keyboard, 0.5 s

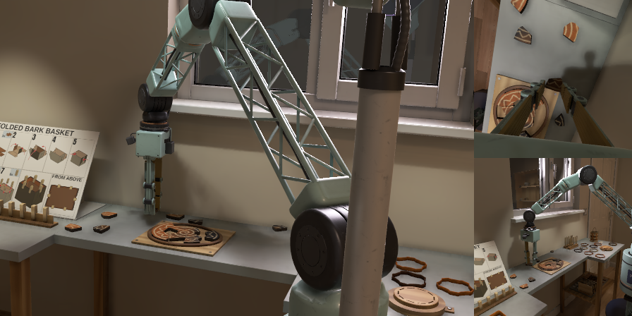R -242 519 1706, -1 100 1, 15 -1 99, 45. Base. Camera 586, 1 21 98, 100 -5 0

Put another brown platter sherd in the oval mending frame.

> d67 s22 q41 x4
